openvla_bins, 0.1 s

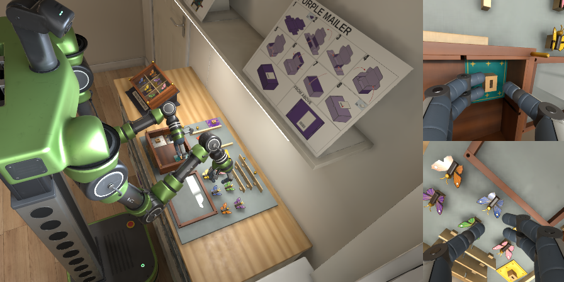R 34 176 1286, -11 66 74, -93 -33 14, 24, tips 0 -21 145, 12 20 147, -12 20 147. L -147 73 1428, 14 85 51, 40 42 -81, 25, tips 0 22 146, 12 -20 147, -12 -20 147. Base. Camera 1982, 11 -65 -75

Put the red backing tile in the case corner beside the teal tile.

128 128 128 128 128 128 49 128 128 128 128 128 128 128 128 128 130 121 123 130 126 128 57 128 128 128 128 128 128 128 128 128 128 128 128
